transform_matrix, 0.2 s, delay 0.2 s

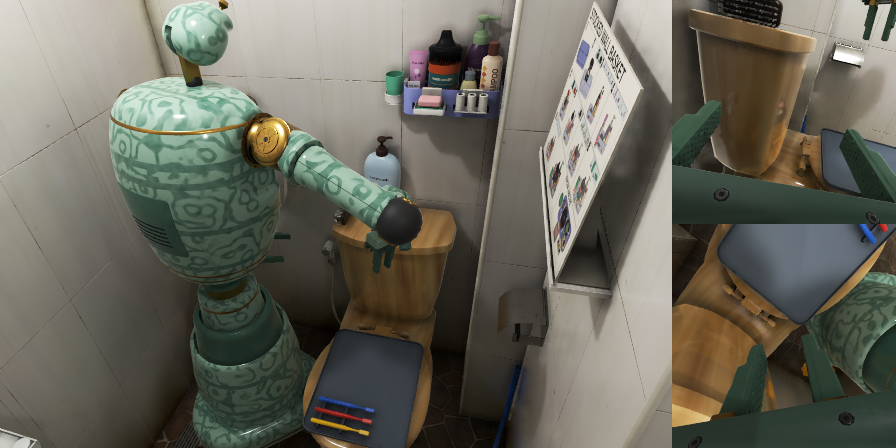R 238 -390 346, -11 10 -99, -95 30 13, 32. L 262 5 236, 46 -89 0, -89 -46 -2, 106. Base. Camera -608 -885 1228, 64 49 -60, 56 -83 -7
right matrix: -0.306 -0.946 -0.107 0.238 -0.950 0.296 0.101 -0.390 -0.064 0.132 -0.989 0.346; gripper: 0.032
left matrix: -0.015 -0.890 0.457 0.262 -0.005 -0.457 -0.890 0.005 1.000 -0.015 0.002 0.236; gripper: 0.106
base: 0.000 0.000 0.000

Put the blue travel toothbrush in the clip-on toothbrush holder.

right matrix: -0.080 -0.961 -0.266 0.171 -0.997 0.082 0.006 -0.381 0.016 0.266 -0.964 0.255
left matrix: -0.013 -0.889 0.457 0.262 -0.004 -0.457 -0.889 0.005 1.000 -0.014 0.002 0.236
